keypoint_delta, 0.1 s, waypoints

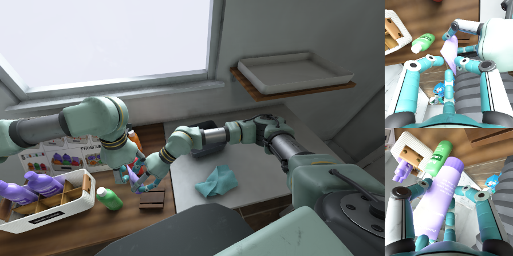R -195 550 245, -69 62 -36, 50 5 -87, 38, tips 0 -42 149, 14 13 147, -14 13 147. L -206 462 250, -7 100 -3, 86 8 50, 23, tips 0 20 145, 17 -10 145, -16 -9 144. Base. Head -23 46. Camera 723, 0 72 69, 100 0 0

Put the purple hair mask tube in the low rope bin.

R499498499509503489495502513t500528492i496483495m506482493 L499509500496500498504501502t500499500i497501499m503502499 B500499500
